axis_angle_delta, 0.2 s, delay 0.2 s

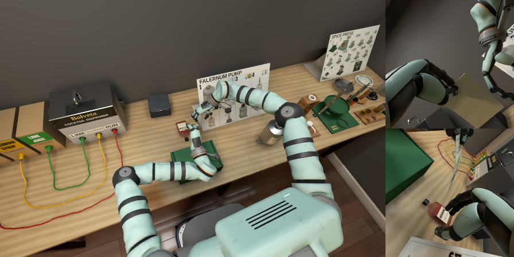R 586 -96 1017, -1 0 -100, 8 100 0, 35, tips 13 16 104, 18 64 105, 4 63 105. L 506 -10 1099, 87 1 -50, -50 0 -87, 0, tips 12 -37 102, 17 -43 104, 1 -44 104. Base. Camera 119 149 1797, 47 -20 -86, -33 -94 5

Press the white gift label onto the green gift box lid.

right position: 0.3 0.0 -0.1; gripper: 3.6; thumb: 0.0 0.0 0.0; index: 0.0 0.0 0.0; middle: 0.0 0.0 0.0
left position: 0.3 0.0 -0.1; rotation: 0.31 0.95 -0.02 0.1; thumb: 0.3 -2.4 -1.4; index: -0.2 2.3 -1.5; middle: 0.3 0.9 -0.6
base: -1.2 0.0 0.0
